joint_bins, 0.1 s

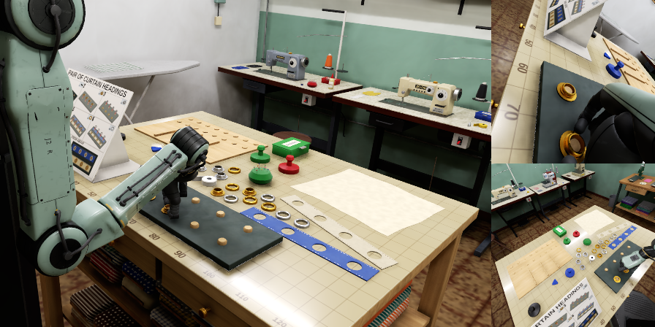R joints -60 -7 123 32 -96 -52, 158 365 20, 0 0 -100, -52 86 0, 21, tips 22 28 129, 23 83 130, 8 54 76, -13 52 68. Torso joints 704. Base. Camera 540 -622 595, -18 91 -37, 97 22 7

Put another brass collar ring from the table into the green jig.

128 128 128 128 128 128 14 128 128 128 128 128 128 128 128 128 128 128 128 128 128 128 128
